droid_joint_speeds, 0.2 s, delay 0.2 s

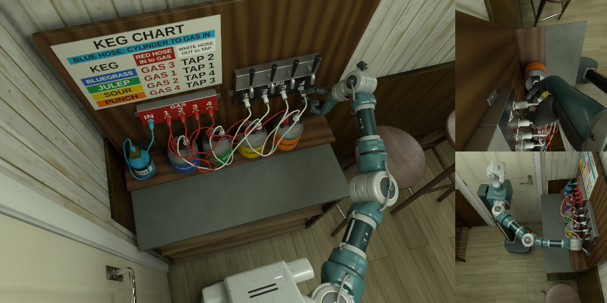R joints 83 39 -58 41 -89 87 -53, 739 -287 1123, 52 76 -39, -26 -29 -92, 21, tips 15 29 125, 24 65 125, 6 65 125, -10 40 65, -21 39 59. Torso joints 758. Base. Camera 112 59 2057, 42 -4 -91, -10 -100 0

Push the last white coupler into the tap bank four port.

[-0.01, 0.02, 0.00, 0.04, 0.00, 0.00, 0.02, 0.78, 0.000, 0.000, 0.000, 0.000, 0.000, 0.000, 0.000, 0.000, 0.000, 0.000, 0.000, 0.000, 0.000, 0.000, 0.000, 0.000, 0.000, 0.000, 0.00]
